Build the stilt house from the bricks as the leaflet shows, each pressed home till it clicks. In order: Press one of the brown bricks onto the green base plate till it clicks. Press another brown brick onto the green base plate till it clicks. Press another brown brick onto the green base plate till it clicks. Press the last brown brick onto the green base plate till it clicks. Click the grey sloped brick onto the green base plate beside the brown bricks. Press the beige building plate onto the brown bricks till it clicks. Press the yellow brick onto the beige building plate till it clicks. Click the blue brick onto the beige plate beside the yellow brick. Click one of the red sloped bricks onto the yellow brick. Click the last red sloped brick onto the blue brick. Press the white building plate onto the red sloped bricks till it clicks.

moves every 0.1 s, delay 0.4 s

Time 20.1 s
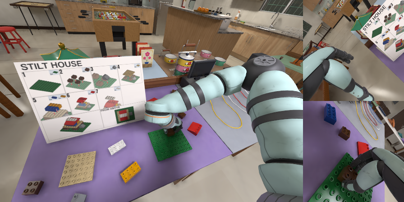C544 R532609317500600499594500534026t512519604i518557605m503558605e574530313 L399521258500600500534500406081t513510603i518411604m503410605e380521182 E479529

hold
hold
R501502500t501512497i499492498m500496499
R501498500t501500500i500500501m500500501
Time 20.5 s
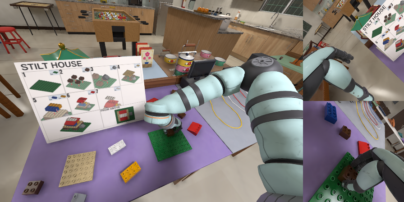C544 R533609317500600499594500534026t512519604i518557605m503558604e574531314 L399522258500600500534500406081t513510603i518411604m503410605e380521182 E479529

R501498499t500499500i500501500m500501500
Rt500499500i500502500m500502500
R501499499500500500500t500499500m500502500
Rt500498500i500503500m500503500
Rt500492500i500508500m500508500
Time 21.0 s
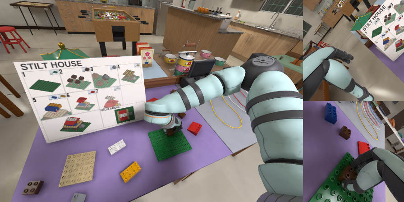C544 R533608316500600499594500534028t512517604i518558606m503559605e574530313 L399521258500600500534500406081t513510603i518411604m503410605e380521182 E479529

Ri500508500
Rt501495500
hold
R500496499t501499500i500503500m501503500
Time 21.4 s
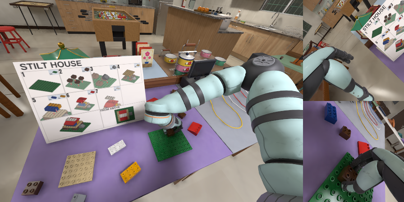C544 R533609316500600499594500534033t512516604i518561605m503561605e574530313 L399521257500600500534500406081t513510603i518411604m503410605e380521182 E479529

R501486500500499500500t500494500i500507500m501507500
R504478503500498500500
R511477513500494500500t500496500
R519481525500490500500
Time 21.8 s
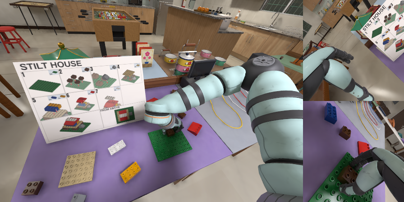C544 R533608316500600499594500534046t513509604i518568605m503568605e574530313 L399521258500600500534500406081t513510603i518411604m503410605e380521181 E479529

R524489531500488500500
R526496533501486500500
R526499534501485500500
R526500533501487500500
